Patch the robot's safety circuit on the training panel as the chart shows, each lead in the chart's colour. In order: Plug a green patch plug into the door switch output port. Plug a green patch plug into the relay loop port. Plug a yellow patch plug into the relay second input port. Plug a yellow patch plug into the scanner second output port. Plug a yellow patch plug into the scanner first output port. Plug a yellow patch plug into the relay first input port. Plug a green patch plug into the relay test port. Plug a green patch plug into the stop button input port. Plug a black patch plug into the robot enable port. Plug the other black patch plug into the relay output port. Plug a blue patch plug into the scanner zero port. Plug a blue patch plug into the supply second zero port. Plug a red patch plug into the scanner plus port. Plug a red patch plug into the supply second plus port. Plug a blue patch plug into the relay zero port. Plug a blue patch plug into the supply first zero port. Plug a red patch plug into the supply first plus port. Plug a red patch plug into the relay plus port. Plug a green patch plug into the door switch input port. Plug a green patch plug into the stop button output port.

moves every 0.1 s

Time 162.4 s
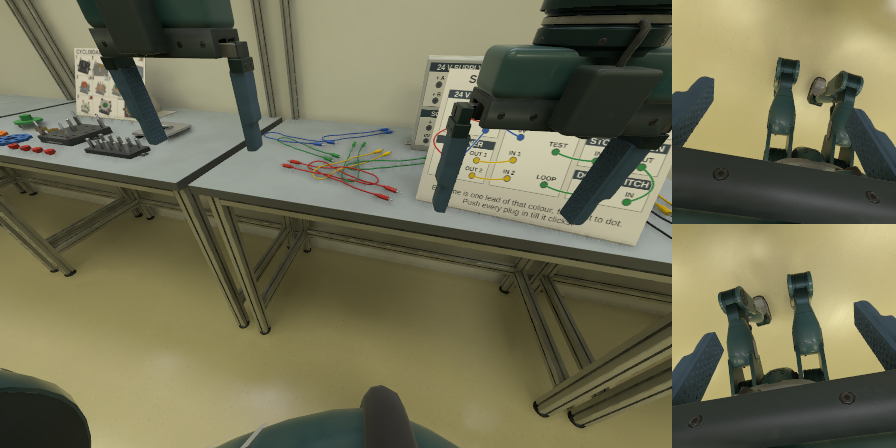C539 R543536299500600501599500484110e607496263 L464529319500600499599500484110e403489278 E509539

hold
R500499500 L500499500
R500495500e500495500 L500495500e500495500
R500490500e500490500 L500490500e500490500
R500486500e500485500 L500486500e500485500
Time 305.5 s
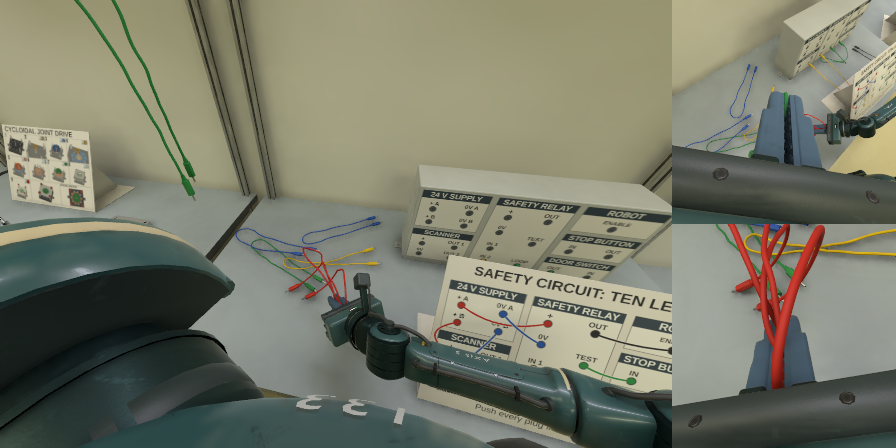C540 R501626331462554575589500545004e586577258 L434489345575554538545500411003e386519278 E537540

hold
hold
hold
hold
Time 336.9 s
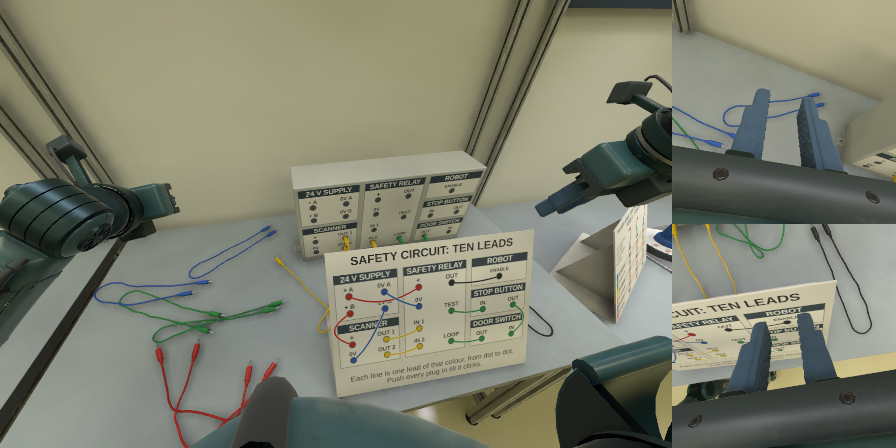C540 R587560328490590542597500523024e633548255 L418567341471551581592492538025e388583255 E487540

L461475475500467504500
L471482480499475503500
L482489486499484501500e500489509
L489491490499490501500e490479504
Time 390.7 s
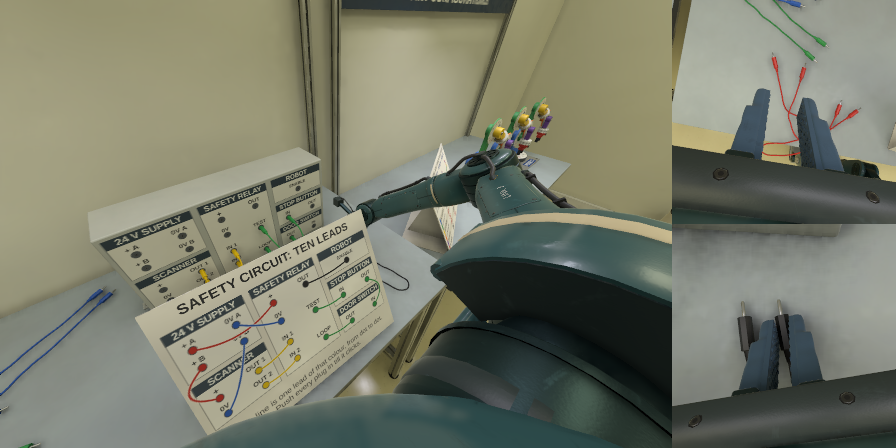C540 R498645398451581530552499586011e568555342 L374559217470589534575500567025e414532130 E459540

hold
hold
R499498498
R499493498
R499481500
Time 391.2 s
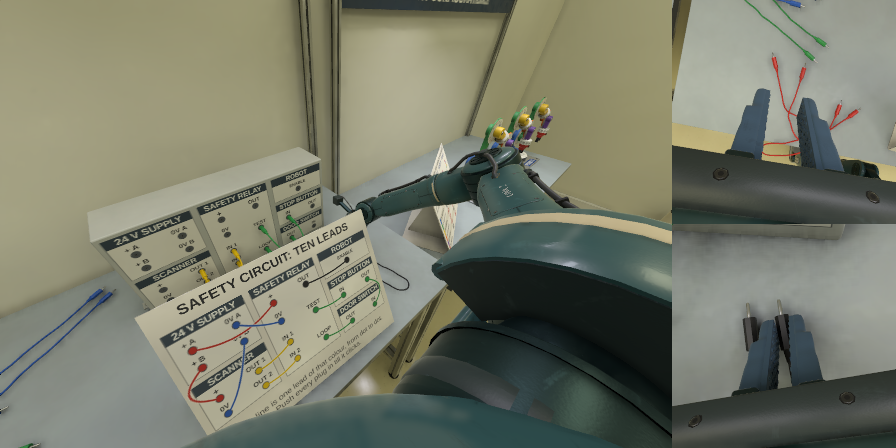C540 R497643398451582530551500586011e569554342 L374559217470589534575500567025e414532130 E459540

R500469501
R500456503501501501500e515478496
R501447504
R501440505500502501500
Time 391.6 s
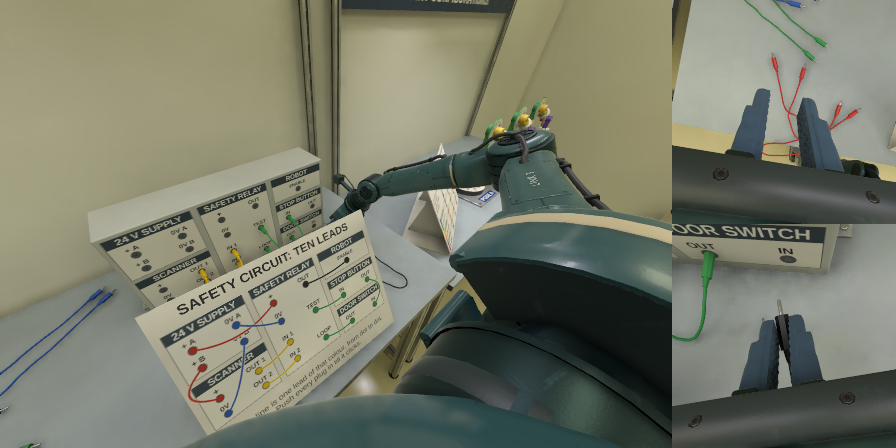C540 R498624399450581531553500585011e575546340 L374559217470589534575500567025e414532130 E459540

R501437505500502501500
R500436506501502501500
R500435506501502501500
R498436506501502501500e505486496
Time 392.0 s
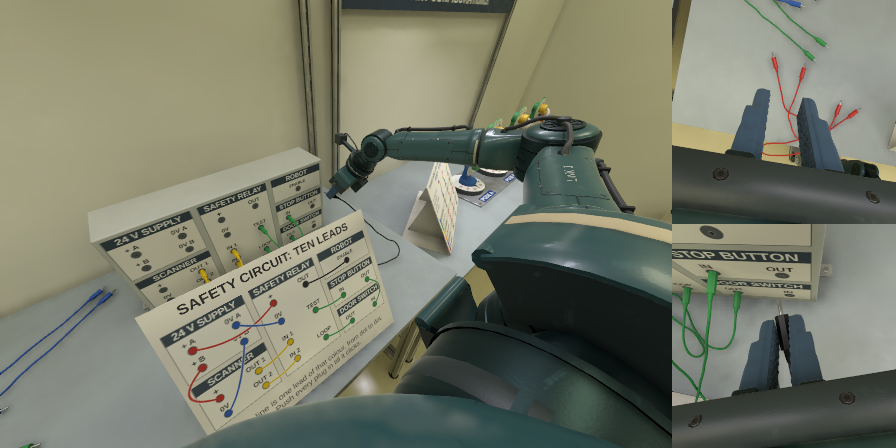C540 R498596401450580534555500583011e582540336 L374559217470589534575500567025e414532130 E459540

R495440504501503501500e499485500
R487451500500504500500
R480467496499506499500
R474490490499510498500
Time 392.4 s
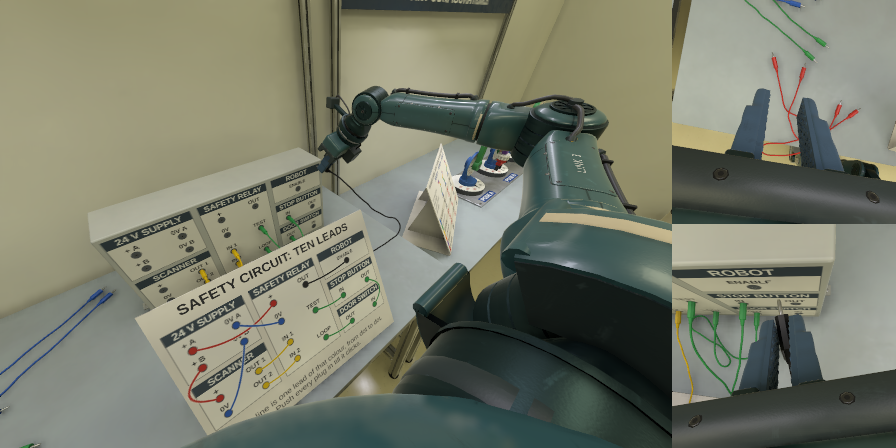C540 R492578400453580537562500579011e580535337 L374559217470589534575500567025e414532130 E459540

R472512486499513497500
R477528486499513498500
R483535490499511500500
R490533495499507500500
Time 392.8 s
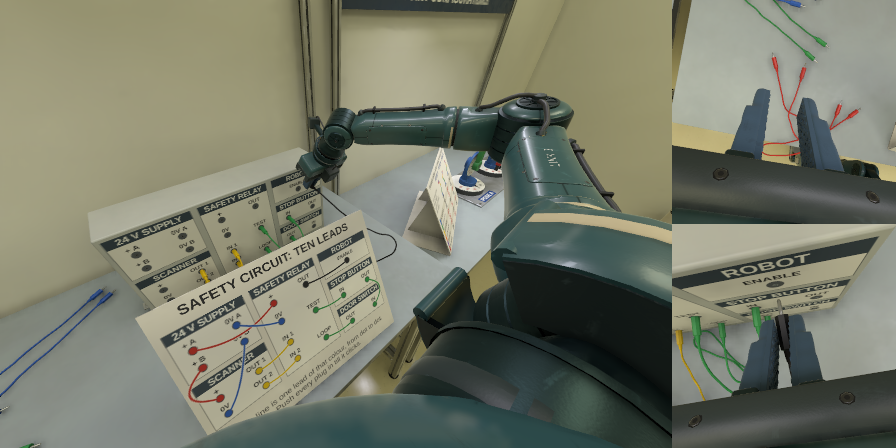C540 R483590395462582543574500567011e572534341 L374560217470589534575500567025e414532130 E459540

R494526500499504500500
R496516502e492499503
R498510502e497499501
hold
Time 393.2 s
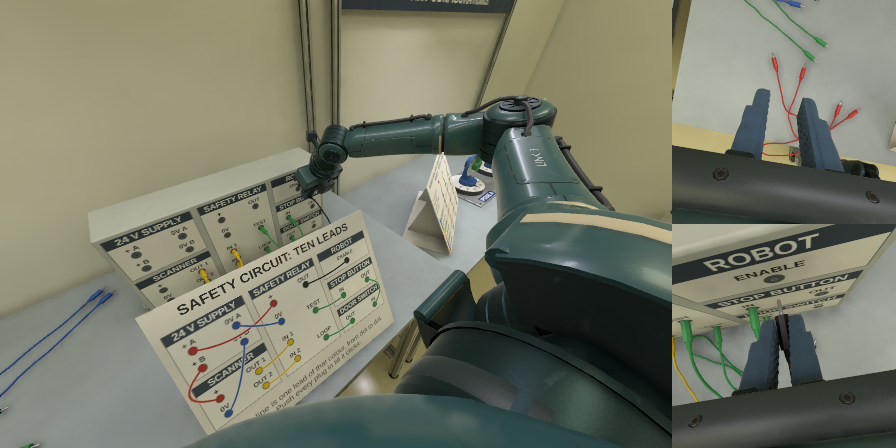C540 R481596396463582543576500565011e568535342 L374560217470589534575500567025e414532130 E459540

hold
hold
hold
hold
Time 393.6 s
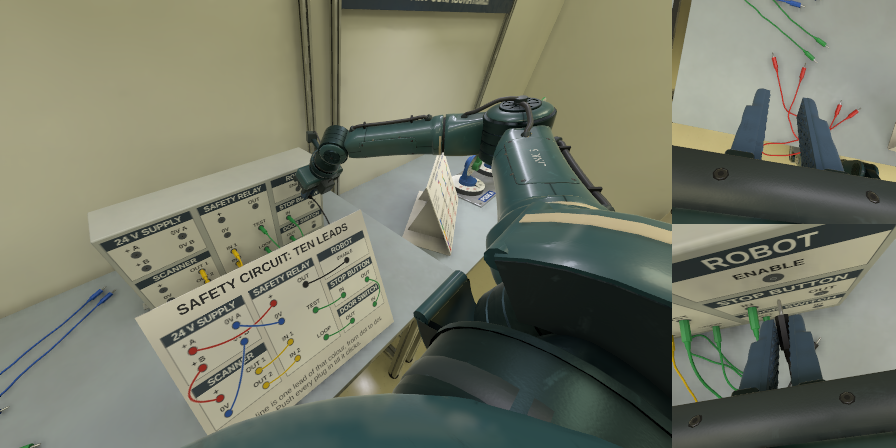C540 R481596396463582544576500565011e569535342 L374559217470589534575500567025e414532130 E459540

hold
R498500502501500500500
R496499503
R495499504501501501500
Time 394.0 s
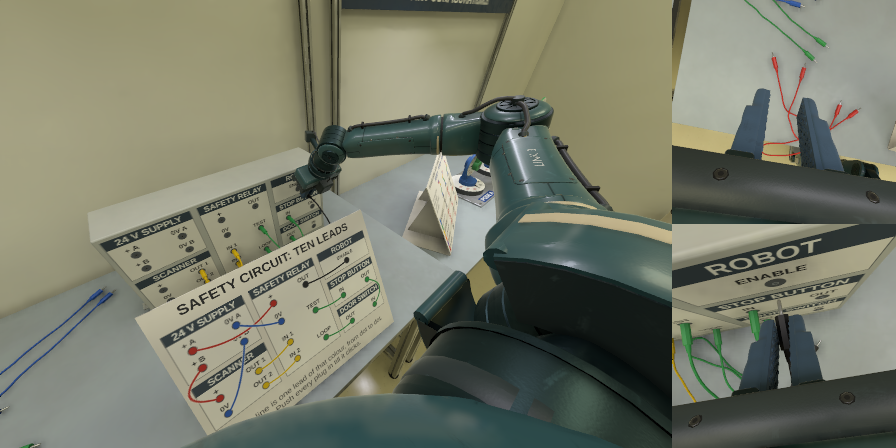C540 R480596397462581544576500565011e568535343 L374559217470589534575500567025e414532130 E459540

R496499505
R496499505
R496499504
R496500504
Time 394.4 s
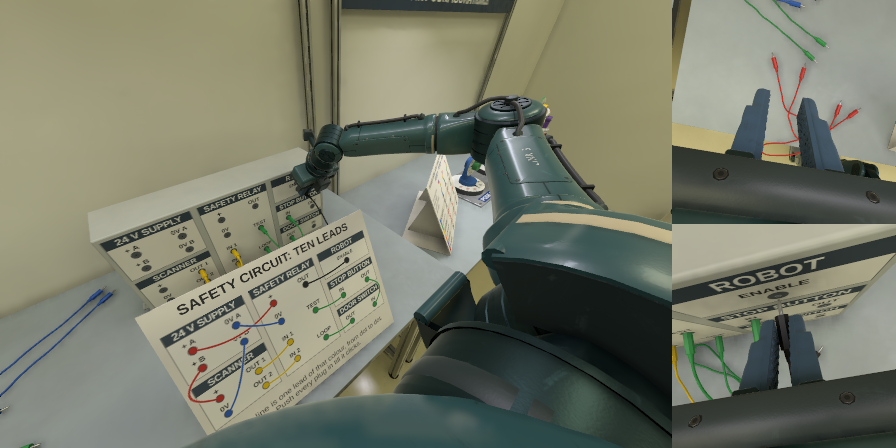C540 R478596399462581545576500564011e566535343 L374559217470589534575500567025e414532130 E459540

R497500505
R496500504
R496499504
R496498505
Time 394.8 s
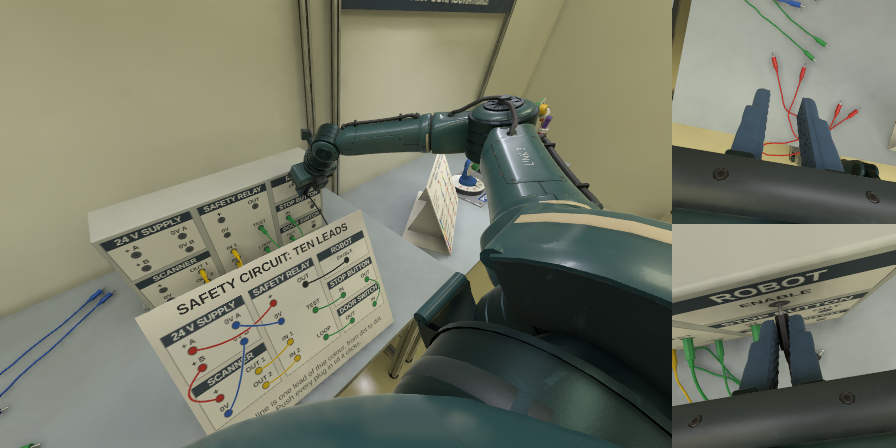C540 R477596400463581544576500564011e564535344 L374559217470589534575500567025e414532130 E459540

R495498506501500501500
R494498507
R494498507
R494498508
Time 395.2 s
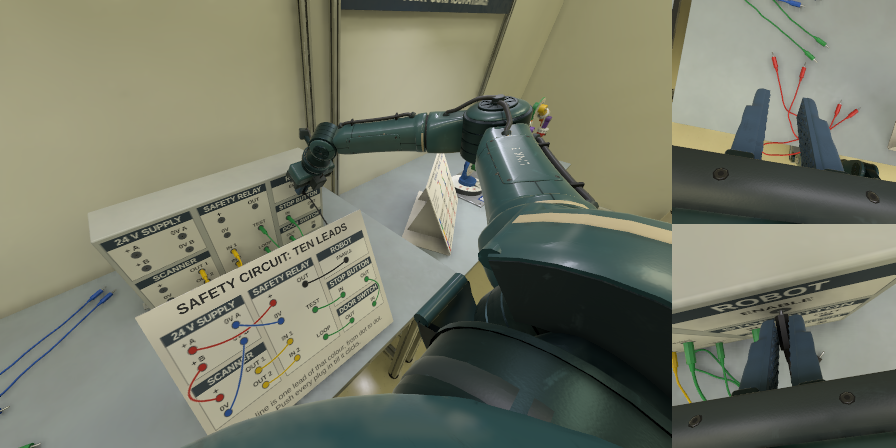C540 R476596402463582544576500564011e561535345 L374559217470589534575500567025e413532130 E459540

R493498509
R493498509
R494497507
hold
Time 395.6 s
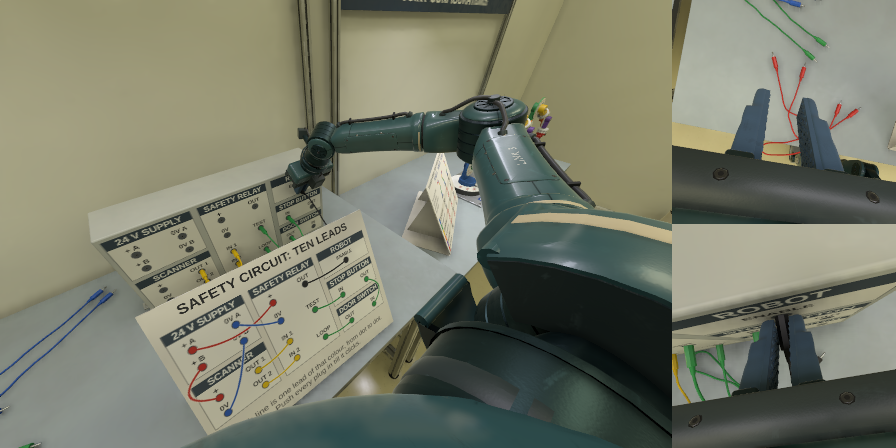C540 R475596403463582544576500564011e560535345 L374559217470589534575500567025e413532131 E459540

hold
R497498504
R499498501502500502511
R499498501
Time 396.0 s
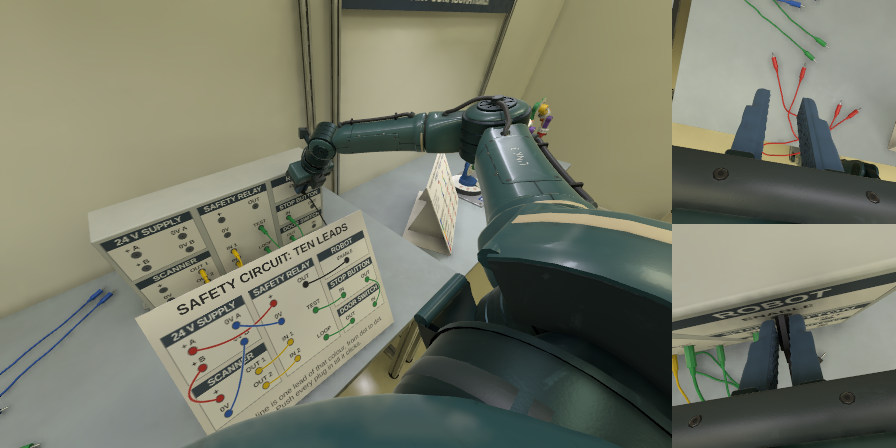C540 R476595402462581545576500564016e562535344 L374559217470589534575500567025e414532130 E459540

hold
R501500500
R501501500
hold
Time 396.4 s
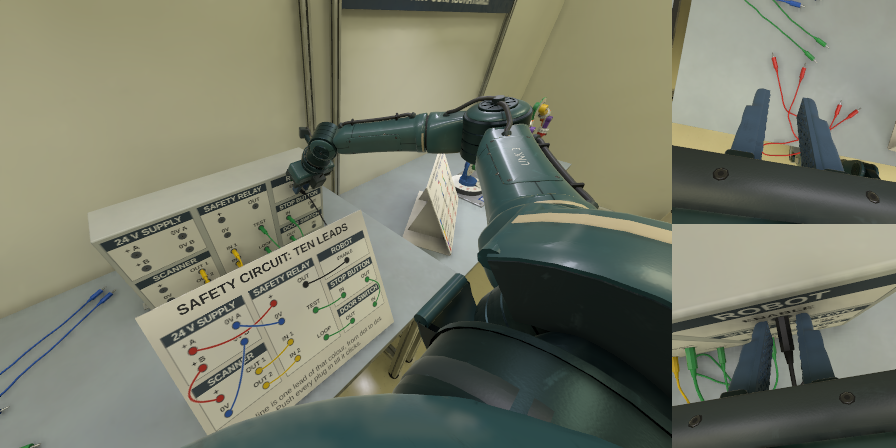C540 R476595402462581545577500564022e562536344 L374559217470589534575500567025e414532130 E459540

hold
hold
R502496498
R504490496
R508481492e511492496
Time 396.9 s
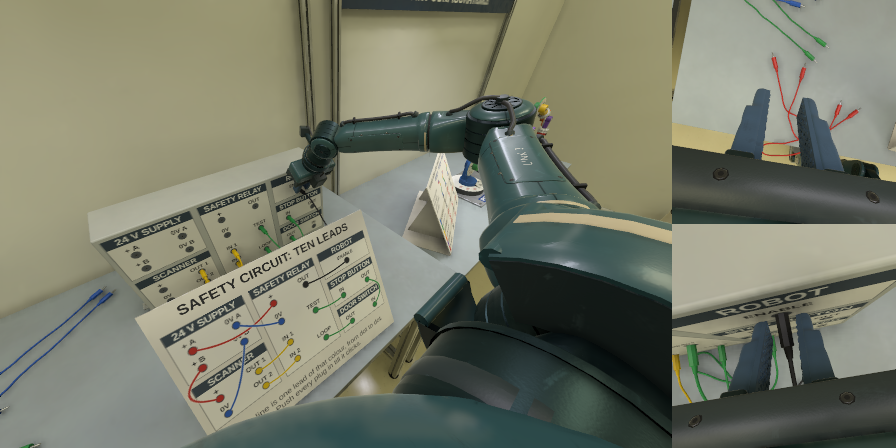C540 R476594401462581545576500564022e563535344 L374559217470589534575500567025e414532130 E459540

R514474488500499499503
R524469482499499499500
R535469478498498498500
R544470475497498497500
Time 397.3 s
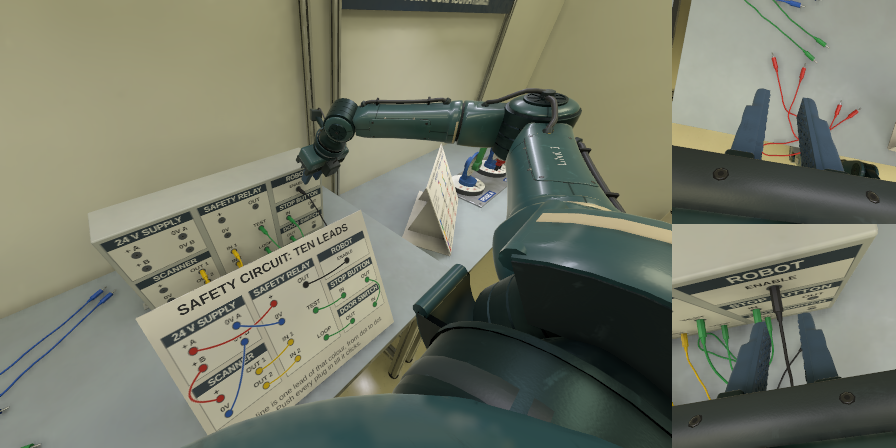C540 R486582394462582544575500566025e575533339 L374560217470589534575500567025e414532130 E459540

R550473471496498497500
R551474467497498497500
R551475464497499497500
R548477459496500496500
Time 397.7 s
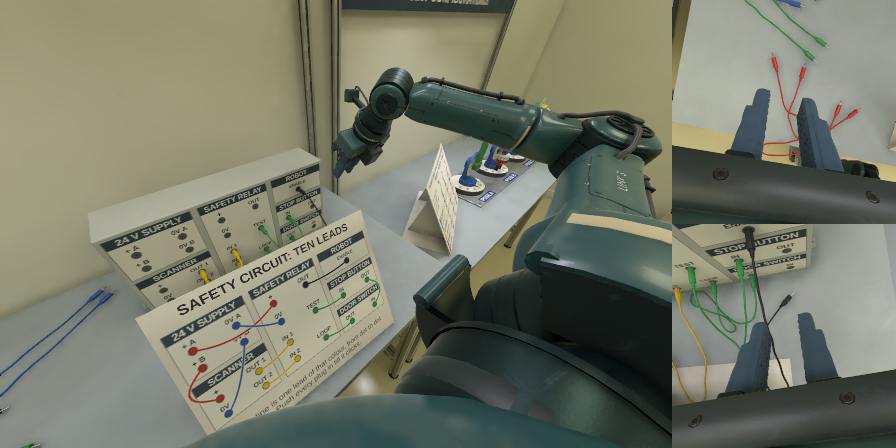C540 R508570380464585539574500567025e594539327 L374560217470589534575500567025e414532130 E459540

R545478456495501496500
R541480457496501496500e519521476
R536483460496502496500e513521482
R526488470496501496500e509512488
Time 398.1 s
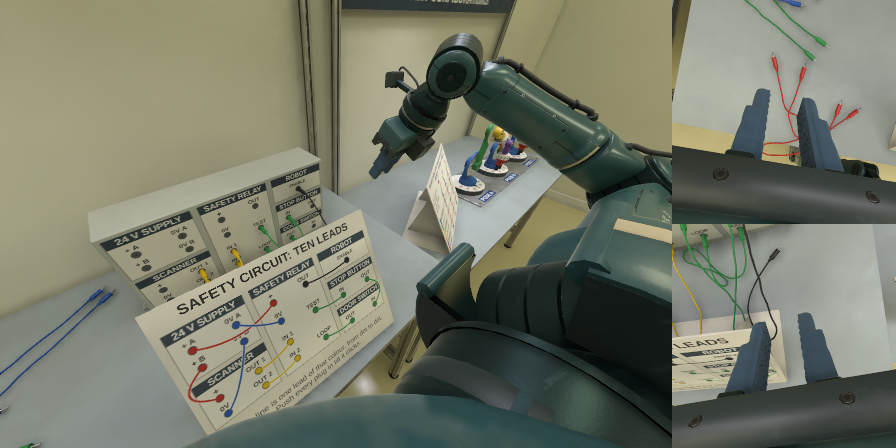C540 R525561362469588535575500566025e603548317 L374559217470589534575500567025e414532130 E459540

R517492481497501497500e505506493
R508497491
R502499497
hold
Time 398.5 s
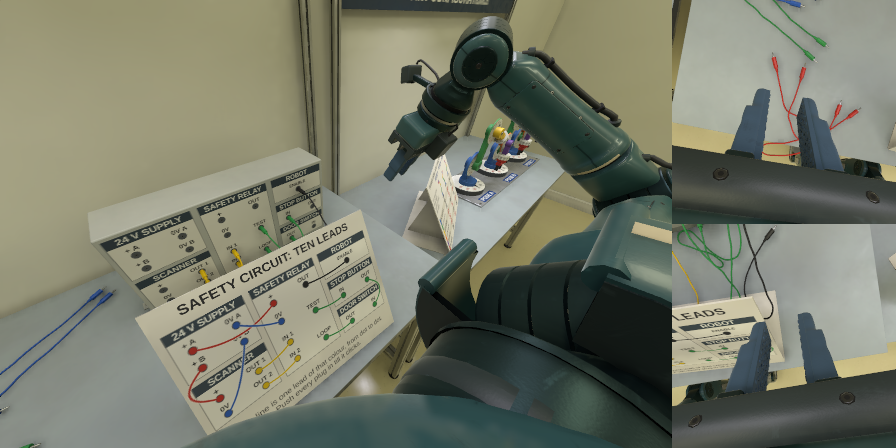C540 R530559357472590533575500566025e604550315 L374559217470589534575500567025e414532130 E459540

hold
B499498503
B498493510
R501500500 B496485520
B494477529
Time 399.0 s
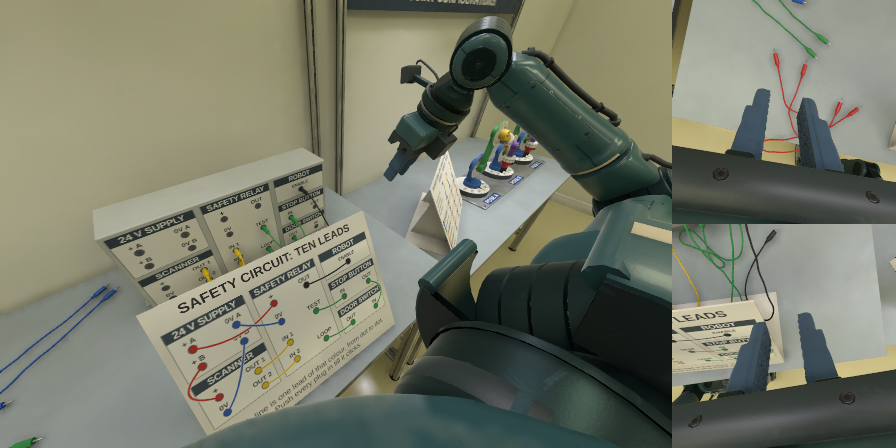C540 R530559357472590533575499566025e605549315 L374560217470589534575500567025e414532130 E459540

B493471536
B493469540
B492469541
B493470539
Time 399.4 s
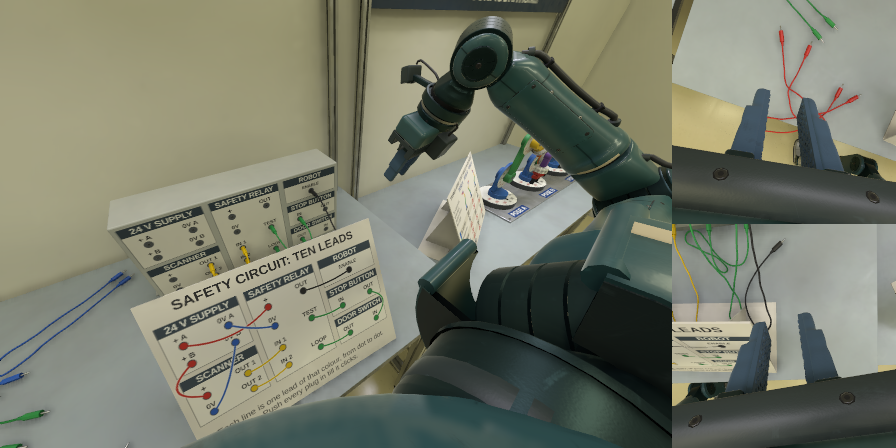C540 R530559357472590533575500566025e604549315 L374559217470589534575500567025e414532130 E459540

B494475533
B495481525
B497489515
B498495507
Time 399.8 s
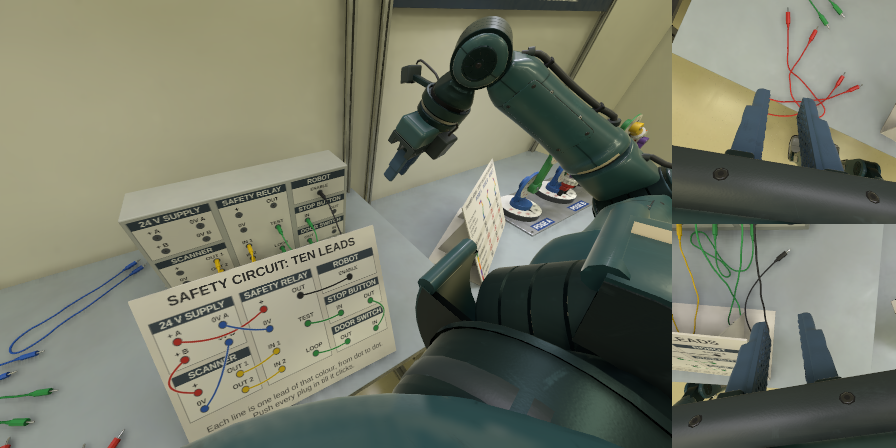C540 R530559357472590533575500566025e604549315 L374559217469589534575500567025e413532130 E459540

B497494509
B493487519
B489478531
B486472540
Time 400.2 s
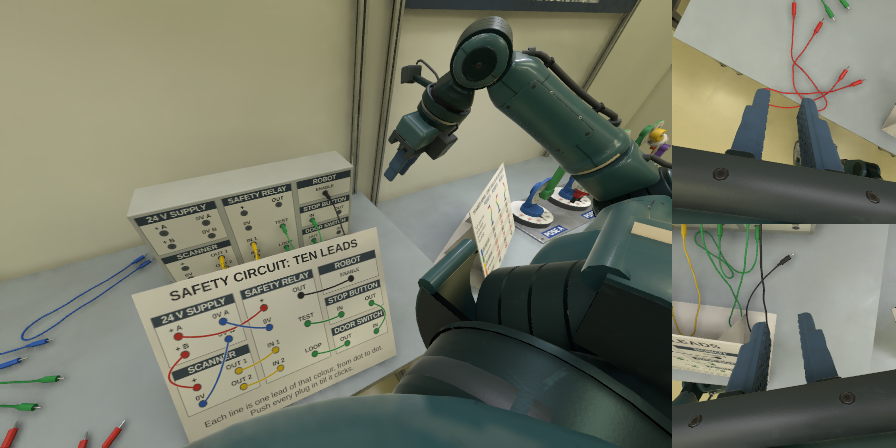C540 R530559357472590533575499566025e605549315 L374560217470589534575500567025e414532130 E459540

B485469544
B485469544
B486471541
B489476533
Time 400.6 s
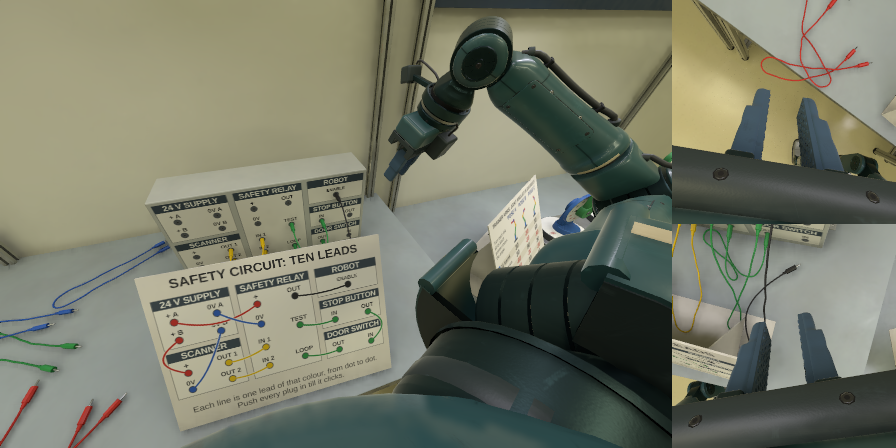C540 R530559357472590533575500566025e604549315 L374559217470589534575500567025e414532130 E459540

B492484523
B496493511
hold
hold
